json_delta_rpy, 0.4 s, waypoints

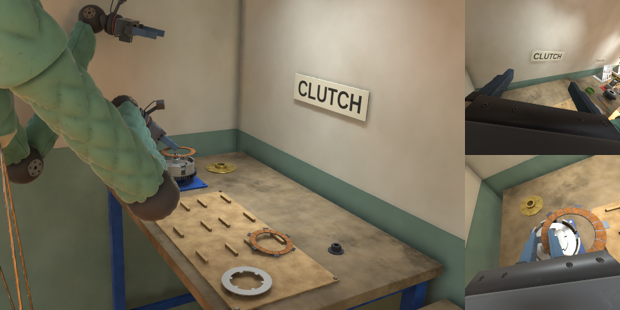R 732 280 950, 77 -8 -64, -17 -98 -8, 22. L 720 351 1298, 74 -65 -18, -66 -75 2, 110. Camera -54 -1024 1416, 59 74 -31, 79 -61 4

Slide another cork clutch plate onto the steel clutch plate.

{"right": {"position": {"x": 11.5, "y": 36.0, "z": -1.7}, "rotation": {"roll": 0.6, "pitch": 0.5, "yaw": 0.9}, "grip": 0.00}, "left": {"position": {"x": 0.0, "y": -0.5, "z": 0.1}}}
